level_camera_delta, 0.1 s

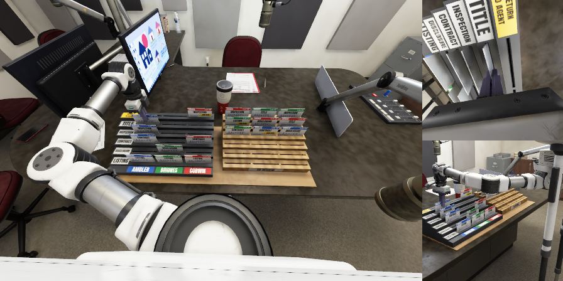R -321 475 507, 0 100 0, 2 0 100, 1. Base. Head 2 52. Camera 637, 0 79 61, 100 0 0

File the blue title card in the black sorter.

R500507500500500500499 B500500500
